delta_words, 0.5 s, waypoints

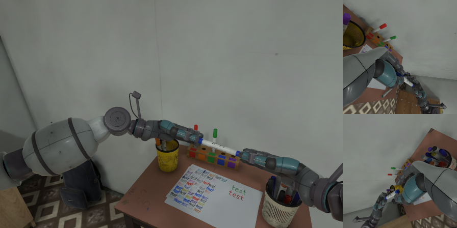R 201 346 418, -83 0 55, 45 58 68, 31, tips 22 32 153, 34 84 154, 9 84 154. L 67 344 509, 84 0 -54, -44 -57 -69, 6, tips 21 -43 153, 33 -67 154, 9 -72 154. Base. Camera 595, -1 45 89, 100 2 0

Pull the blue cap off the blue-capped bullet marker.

R left 79 up 1 away 49 tipaway 0 close 2t499501500i500499500m500499500 L right 0 close 6t500493498i500502499m500505498 B500500500
